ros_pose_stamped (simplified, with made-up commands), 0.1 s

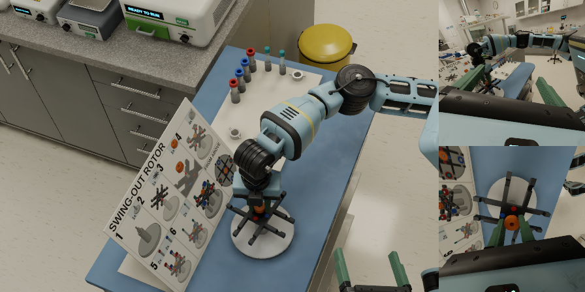R 626 -127 1039, 0 1 -100, -98 18 0, 28. L 425 116 1226, 6 -100 -7, -93 -3 -37, 110. Base. Camera 616 591 2296, 7 -59 -81, -99 4 -11
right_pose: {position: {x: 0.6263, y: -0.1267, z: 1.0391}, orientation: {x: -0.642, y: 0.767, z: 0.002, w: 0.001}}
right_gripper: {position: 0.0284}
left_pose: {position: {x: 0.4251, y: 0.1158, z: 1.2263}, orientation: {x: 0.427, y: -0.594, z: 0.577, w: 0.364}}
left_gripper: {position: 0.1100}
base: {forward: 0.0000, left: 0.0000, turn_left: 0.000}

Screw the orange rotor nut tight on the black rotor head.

right_pose: {position: {x: 0.6261, y: -0.1268, z: 1.0392}, orientation: {x: -0.587, y: 0.810, z: 0.002, w: 0.002}}
right_gripper: {position: 0.0225}
base: {forward: 0.0000, left: 0.0002, turn_left: 0.000}
